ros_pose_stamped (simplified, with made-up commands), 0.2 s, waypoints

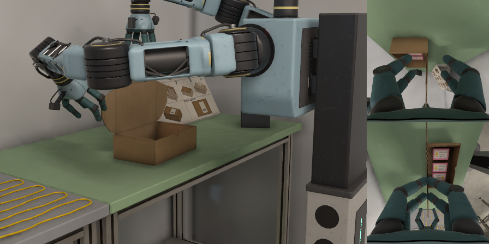R 536 -31 295, 2 -1 -100, -100 -1 -2, 0, tips 19 -5 130, 19 5 130, -19 4 130, -19 -9 130. L 541 197 162, 1 -66 -75, 100 1 1, 58, tips 18 36 131, 19 -38 131, -19 -34 131, -19 36 131. Base. Camera -431 1225 417, 53 -82 -20, -84 -54 0
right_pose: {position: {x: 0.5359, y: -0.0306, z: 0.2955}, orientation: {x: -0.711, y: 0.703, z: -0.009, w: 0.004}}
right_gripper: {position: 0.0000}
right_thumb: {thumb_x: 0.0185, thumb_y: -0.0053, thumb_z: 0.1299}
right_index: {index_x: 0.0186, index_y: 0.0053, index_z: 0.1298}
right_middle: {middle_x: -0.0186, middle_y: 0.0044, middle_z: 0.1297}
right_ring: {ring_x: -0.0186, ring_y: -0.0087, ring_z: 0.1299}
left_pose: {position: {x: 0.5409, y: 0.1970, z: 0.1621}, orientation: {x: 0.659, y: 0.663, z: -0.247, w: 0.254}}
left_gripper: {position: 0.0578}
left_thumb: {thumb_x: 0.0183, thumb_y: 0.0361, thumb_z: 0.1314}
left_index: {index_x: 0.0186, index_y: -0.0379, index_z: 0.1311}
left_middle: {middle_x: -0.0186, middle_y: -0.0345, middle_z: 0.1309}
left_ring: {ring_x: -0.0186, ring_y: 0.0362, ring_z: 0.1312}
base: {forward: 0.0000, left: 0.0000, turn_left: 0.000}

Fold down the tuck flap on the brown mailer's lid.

right_pose: {position: {x: 0.5174, y: -0.0312, z: 0.2891}, orientation: {x: -0.710, y: 0.703, z: -0.039, w: 0.033}}
right_thumb: {thumb_x: 0.0185, thumb_y: 0.0002, thumb_z: 0.1284}
right_index: {index_x: 0.0186, index_y: -0.0004, index_z: 0.1271}
right_middle: {middle_x: -0.0186, middle_y: -0.0016, middle_z: 0.1268}
right_ring: {ring_x: -0.0186, ring_y: -0.0018, ring_z: 0.1269}
left_pose: {position: {x: 0.5415, y: 0.1968, z: 0.1618}, orientation: {x: 0.658, y: 0.666, z: -0.246, w: 0.250}}
left_gripper: {position: 0.0364}
left_thumb: {thumb_x: 0.0183, thumb_y: 0.0240, thumb_z: 0.1314}
left_index: {index_x: 0.0186, index_y: -0.0259, index_z: 0.1311}
left_middle: {middle_x: -0.0186, middle_y: -0.0224, middle_z: 0.1309}
left_ring: {ring_x: -0.0186, ring_y: 0.0242, ring_z: 0.1312}
base: {forward: -0.0004, left: 0.0001, turn_left: 0.000}
